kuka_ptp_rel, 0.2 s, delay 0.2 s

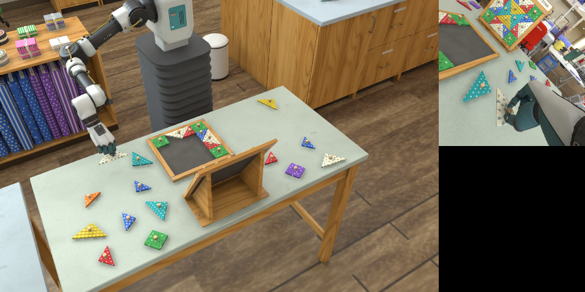R joints -6 72 94 78 -48 -11, 433 -535 84, 0 0 -100, 98 21 0, 3, tips 15 33 124, 16 57 126, 7 44 67, -9 41 60, -21 41 54. Torso joints 403. Base. Camera 1671 -756 1182, -63 38 -68, 53 85 -2

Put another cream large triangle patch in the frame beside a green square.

PTP_REL {A1 3.42, A2 -7.40, A3 3.71, A4 -13.09, A5 -8.20, A6 11.57}
GRIP(0.0)
